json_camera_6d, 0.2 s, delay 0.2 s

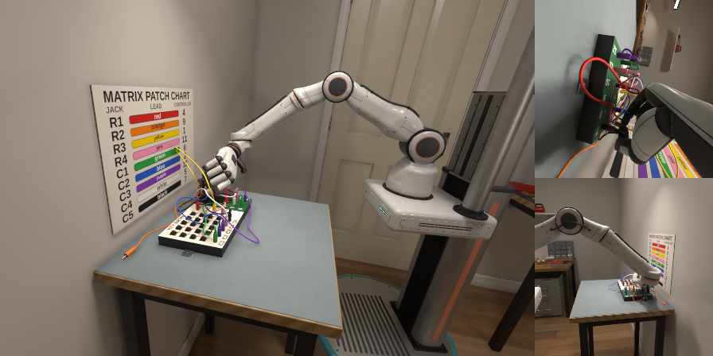R -236 45 831, -79 55 -27, 48 30 -82, 0, tips 24 54 154, 26 77 157, 9 64 89, -15 61 79, -32 60 72. Base. Camera 413, 9 -94 -34
{"arm": {"position": [-0.236, 0.045, 0.831], "rotation": [0.371, 0.780, 0.504, 0.483, 0.302, -0.822], "gripper": 0.000, "thumb": [0.024, 0.054, 0.154], "index": [0.026, 0.077, 0.157], "middle": [0.009, 0.064, 0.089], "ring": [-0.015, 0.061, 0.079], "little": [-0.032, 0.060, 0.072]}, "base": [0.000, 0.000, 0.000]}

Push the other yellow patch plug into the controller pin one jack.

{"arm": {"position": [-0.236, 0.048, 0.825], "rotation": [0.368, 0.756, 0.541, 0.479, 0.344, -0.807], "gripper": 0.000, "thumb": [0.028, 0.076, 0.141], "index": [0.031, 0.054, 0.141], "middle": [0.009, 0.064, 0.088], "ring": [-0.015, 0.061, 0.079], "little": [-0.031, 0.059, 0.072]}, "base": [0.000, 0.000, 0.000]}
